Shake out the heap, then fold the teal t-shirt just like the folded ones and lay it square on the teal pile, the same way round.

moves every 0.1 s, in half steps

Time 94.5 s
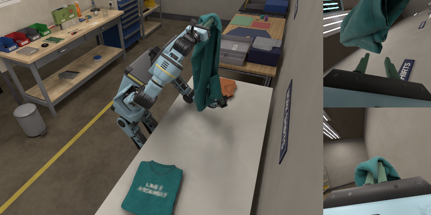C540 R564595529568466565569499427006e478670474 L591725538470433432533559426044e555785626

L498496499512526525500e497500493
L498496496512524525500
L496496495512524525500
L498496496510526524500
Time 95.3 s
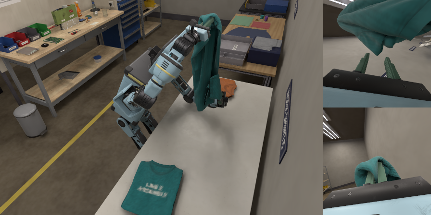C540 R564595530568466565569499427006e478670474 L590722535469433433481574435044e556784625

L490480479503506507500
L488472472502504504500
L486470468502502504500
L486472471500502503500
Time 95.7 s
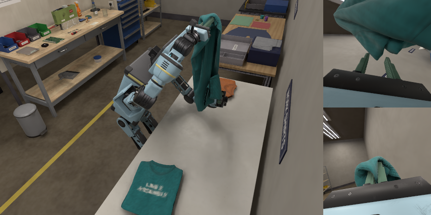C540 R564595530568466565569499427006e478670474 L587716529470433432476574437044e556781621

L489478480
L495486489
L499496494502500501500
hold
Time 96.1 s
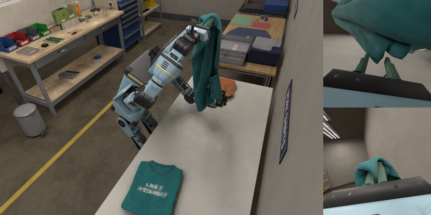C540 R564595530568466565569499427006e478670474 L586714527470433432476574437044e557780618

hold
L493492493
L488484486
L488484486
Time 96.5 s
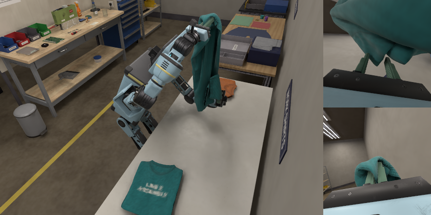C540 R564595530568466565569499427006e478670474 L585712525470433432476574438044e557779617

L490488490
L493492495
hold
hold
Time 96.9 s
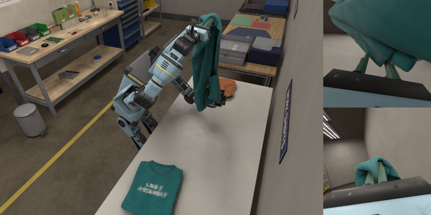C540 R564595530568466565569499427006e478670474 L583711524470433432476574438044e557779617

L500500500500500500460
L500500500500500500460
L500500500500500500460
hold
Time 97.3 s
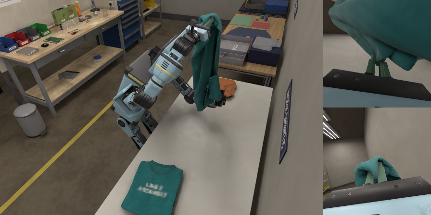C540 R564595530568466565569499427006e478670474 L583711524470433432476574438004e557779617

hold
hold
hold
hold
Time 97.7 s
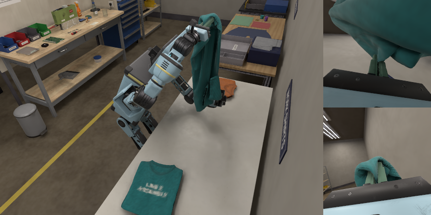C540 R564595530568466565569499427006e478670474 L583711524470433432476574438002e557779617

hold
hold
hold
hold
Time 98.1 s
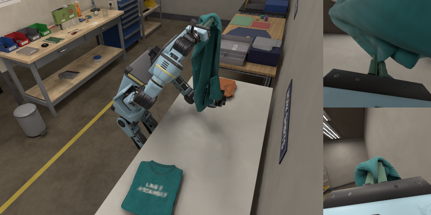C540 R564595530568466565569499427006e478670474 L583711524470433432476574438002e557779617

hold
hold
hold
hold
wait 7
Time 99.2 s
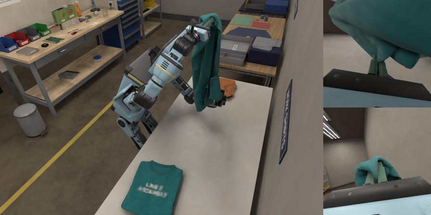C540 R564595530568466565569499427006e478670474 L583711524470433432476574438002e557779617

hold
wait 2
R497502493 L505496511500498497500
R495508487500498500500 L510492524501496496500
R489516473498498503500 L518486544502492490500
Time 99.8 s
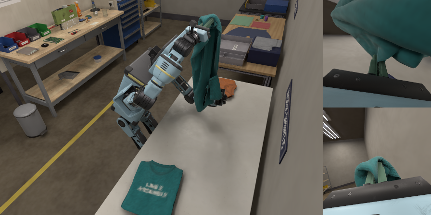C540 R564596528568466565569499428006e478671473 L585710526470434432478575437002e558779618

R485522463497498505500 L525478562503488485500
R480528455497496505500 L528468575503484482500
R481536450495496504500 L530462582502482480500
R481542447494498505500 L532458581503482478500
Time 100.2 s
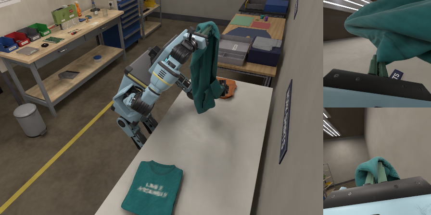C540 R560602519568471568571500429006e475677467 L591703542470439427495578438002e564778631

R480544452495498507500 L529456577505482479500e536474567
R481544457495496507500e474528477 L526452572505480479500e535470566
R483546461494496505500e476526478 L523450565502480480500e530468555
R485548463494496505500 L522448556502482480500
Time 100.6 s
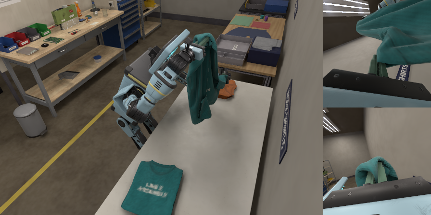C540 R556613509567477570572500431006e469684461 L597693558472446420517579441002e571771645

R486552464494496505500 L518448547503482478500
R489554470495496504500 L513446538503482478500
R490554476497496505500 L510442531504482476500
R489558480497496505500 L506438523505482472500
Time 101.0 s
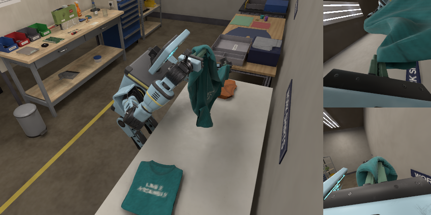C540 R553624502566482573574501433006e465691457 L601681567474454415538576447002e577762652

R489562480495496504500 L502434521505482469500
R490566479 L498428520505482469500
R490570479496498502500e467538484 L495422521505482469500
R491574482496496502500 L492416519506482467500
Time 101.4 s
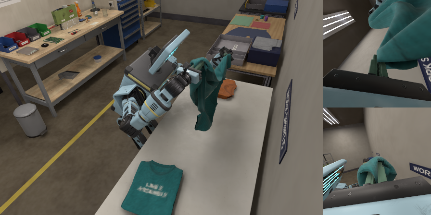C540 R551637498565485574575500434006e459700453 L601668571475462411559567455002e583747655

R491576484498496503500 L489414519506482467500e521412519
R492578487498496503500 L487416518507482469500e516414516
R494578488496496502500 L487416518506480467500e511418505
R496578492496496502500 L485420514505482469500e506420502
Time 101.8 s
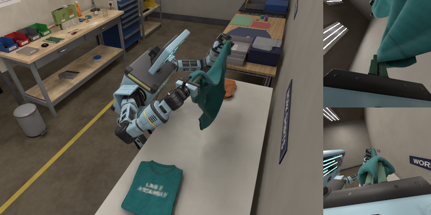C540 R549654495563488576577500436006e452709451 L599649575479472406579552467002e587729657

R496576495497496505500 L485422511505482469500e503418500
R498574499497498505500 L484430506503484471500e500426497
R500572503495498504500 L481432499501488474500
R503570509 L476434488500490478500
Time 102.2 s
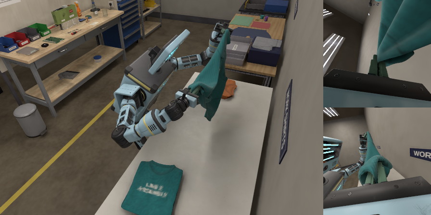C540 R548673494562492578578500438006e447715450 L595630576486479403593530480002e587712656

R506572516495500504500 L471438475499490480500
R507570525495500504500 L464438460498492482500
R511568530495500504500 L459440450498492482500
R514570536e500510500 L456442440499492480500
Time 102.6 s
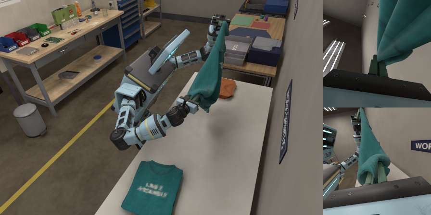C540 R550689499562496578578500438006e445719450 L587617568489481402598516486002e585699649

R515570542498500503500 L455444435498492482500
R514560539496500502500 L456452438499492484500
R514552536496500502500 L460460443500492486500
R511536527498500503500 L471472458500494490500
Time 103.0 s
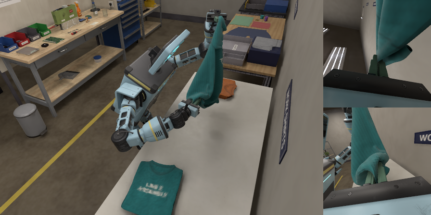C540 R553702508562499578578500438006e446722450 L578606554492483402600503491002e580687639

R505522518 L483484476499498494500
R503510509 L492494490
hold
hold
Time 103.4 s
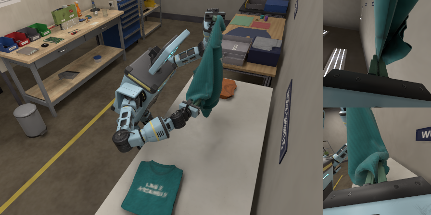C540 R554705510562500579579501438006e447723450 L575604551492483402600500492002e579684636

hold
hold
hold
hold
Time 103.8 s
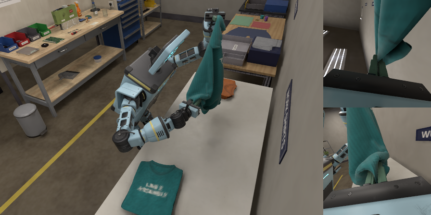C540 R554705510562500579579501438006e447723450 L575604551492483402600500492002e579684636

hold
hold
hold
hold
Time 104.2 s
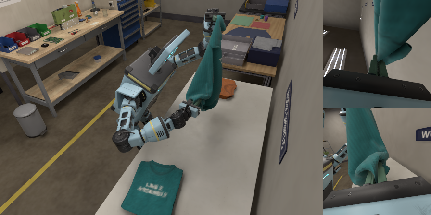C540 R554705510562500579579501438006e447723450 L575604551492483402600501492002e579684636

L500498500
hold
R500500500500500500540
R500500500500500500540 L500500500
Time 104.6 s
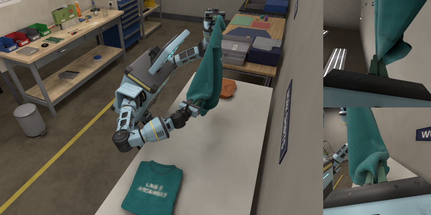C540 R554705510562500579579501438012e447723450 L575604551492483402600501492002e579684636

R500500500500500500540
R500500500500500500540
R500500500500500500540
R500500500500500500540
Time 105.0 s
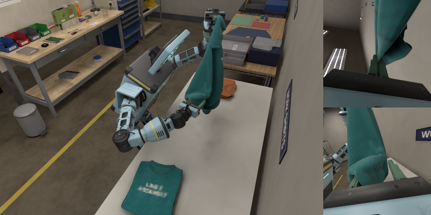C540 R554705510562500578578501438069e447723450 L575604551492483402600500492002e579684636

R500500500500500500540
hold
hold
hold
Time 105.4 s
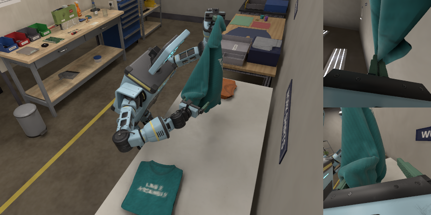C540 R554705510562500578578501438109e447723450 L575604551492483402600501492002e579684636

hold
hold
hold
hold
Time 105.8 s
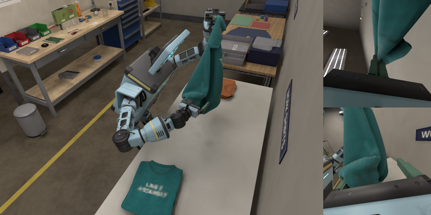C540 R554705510562500578578501438109e447723450 L575604551492483402600501492002e579684636

hold
R495502494 L500498497
R488504486 L497498493498500499500
R476506471501502498500 L492496487
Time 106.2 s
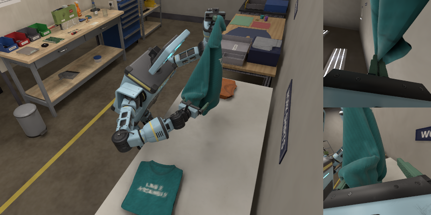C540 R553705509562500578578501438109e445723450 L575604551492483402600500492002e578684636

R462508457502502497500 L488494479
R450508443502502497500 L485490473498500499500e491486489
R443506436502502497500 L485490470
R439502433502502497500 L487490474497498500500
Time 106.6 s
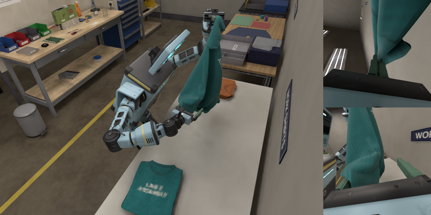C540 R543707497564497577577500436109e432723451 L573602545492482402600500492002e577682633

R439502433505502496500 L489490478
R438498435505502496500 L489492480498500499500
R435494435505502496500 L491494482498500499500
R435490435505502496500 L491494482497500500500
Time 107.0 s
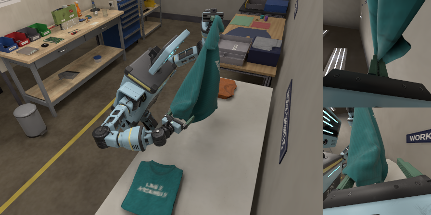C540 R530707484565493576576500435109e417720456 L570601541493481402600499493002e575680629

R434486437506502495500 L490494483
R434484437506502495500 L493494485
R433480439506502495500 L495492487
R438478445505500496500e473498515 L495494489498500499500
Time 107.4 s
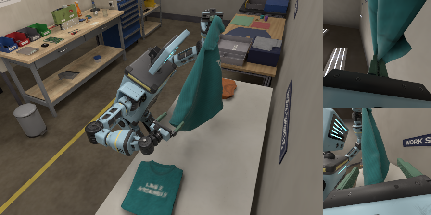C540 R514703468566486574574500433109e408716461 L568599537492480402600500492002e573678627

R445478452503500495500 L496496492
R461482465502500497500 L499498494
R476490478
R486494488501500498500 L498498499
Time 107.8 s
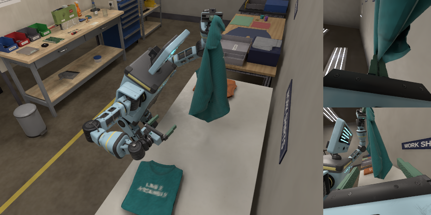C540 R505699460566483573574500433109e404716463 L568599535492479402600499492002e573678626

hold
hold
hold
hold
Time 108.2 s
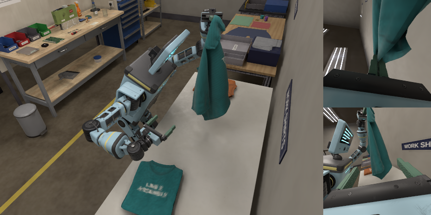C540 R504699459566483573574499433109e404716463 L568599535492479402600499492002e573678626

hold
hold
hold
hold
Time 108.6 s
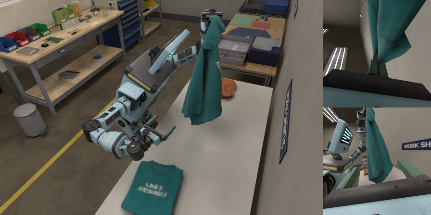C540 R504699459566483573574499433109e404716463 L568599535492479402600499492002e573678626

hold
hold
hold
hold
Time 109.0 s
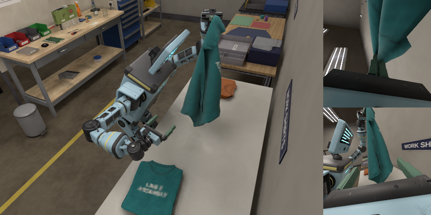C540 R504699459566483573574499433109e404716463 L568599535492479402600499492002e573678626

hold
hold
hold
hold
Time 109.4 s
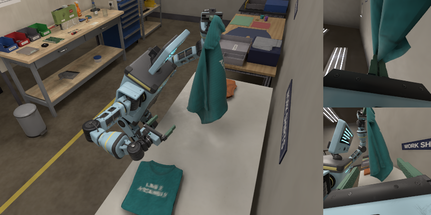C540 R504699459566483573574499433109e404716463 L568599535492479402600499492002e573678626

hold
hold
hold
hold
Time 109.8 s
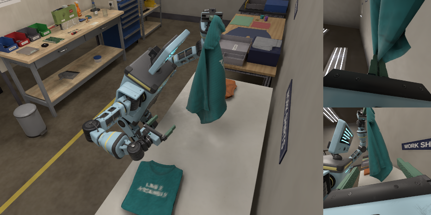C540 R504699459566483573574499433109e404716463 L568599535492479402600499492002e573678626

hold
hold
hold
hold
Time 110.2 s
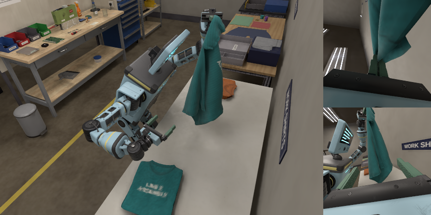C540 R504699459566483573574499433109e404716463 L568599535492479402600499492002e573678626

hold
hold
hold
hold
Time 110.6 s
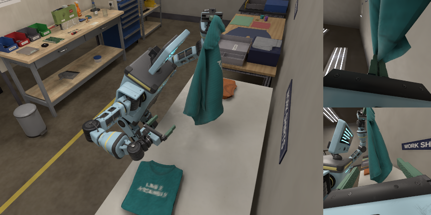C540 R504699459566483573574499433109e404716463 L568599535492479402600499492002e573678626

hold
hold
hold
hold
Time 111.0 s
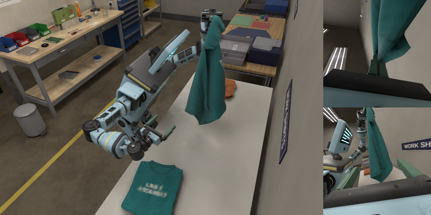C540 R504699459566483573574499433109e404716463 L568599535492479402600499492002e573678626

hold
hold
hold
hold
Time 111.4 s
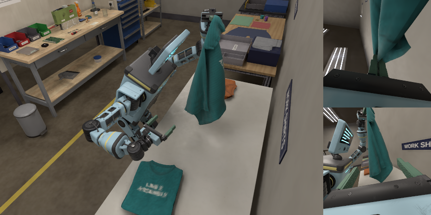C540 R504699459566483573574499433109e404716463 L568599535492479402600499492002e573678626

hold
hold
hold
hold
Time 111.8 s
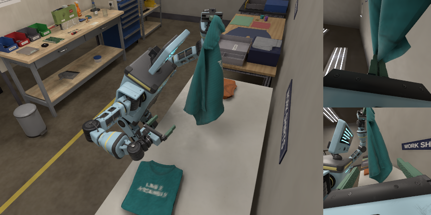C540 R504699459566483573574499433109e404716463 L568599535492479402600499492002e573678626

hold
hold
hold
hold
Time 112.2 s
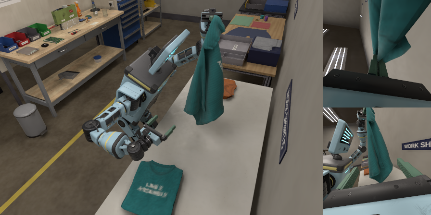C540 R504699459566483573574499433109e404716463 L568599535492479402600499492002e573678626

hold
hold
hold
hold
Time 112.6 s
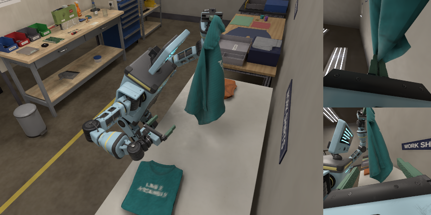C540 R504699459566483573574499433109e404716463 L568599535492479402600499492002e573678626

hold
hold
hold
hold
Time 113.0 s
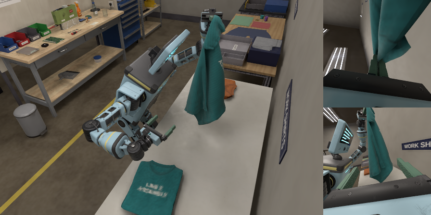C540 R504699459566483573574499433109e404716463 L568599535492479402600499492002e573678626

hold
hold
hold
hold
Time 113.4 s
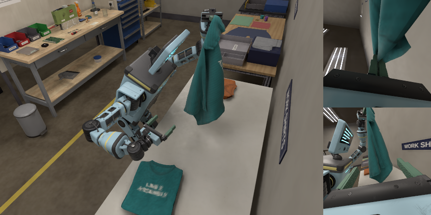C540 R504699459566483573574499433109e404716463 L568599535492479402600499492002e573678626

hold
hold
hold
hold
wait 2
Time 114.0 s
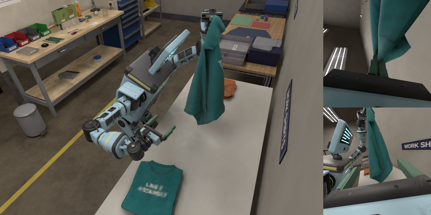C540 R504699459566483573574499433109e404716463 L568599535492479402600499492002e573678626

hold
hold
hold
hold
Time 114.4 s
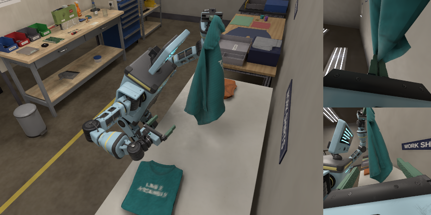C540 R504699459566483573574499433109e404716463 L568599535492479402600499492002e573678626

hold
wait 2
R509504504500498500500
R520512509499496502493
R538522519498490503500
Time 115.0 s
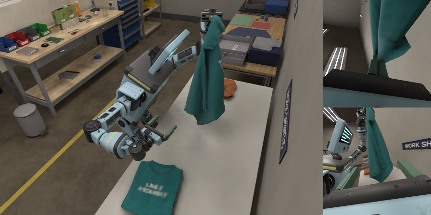C540 R505700460565483574575499434109e406716462 L567599535492479402600499492002e573678626

R553530529496486502492
R565538536496482502500
R571540542495480504492
R574542547495480504500
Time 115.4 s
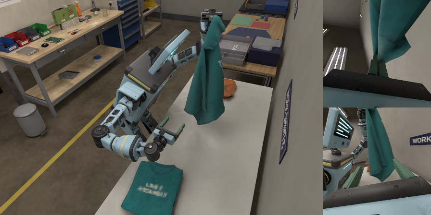C540 R520708468555487583583499445087e419721455 L568599535492479402600499492002e573678626

R573542549495480504492
R572540550495480504500
R571538549495480504492e588522486
R568538552495480504500e592520491
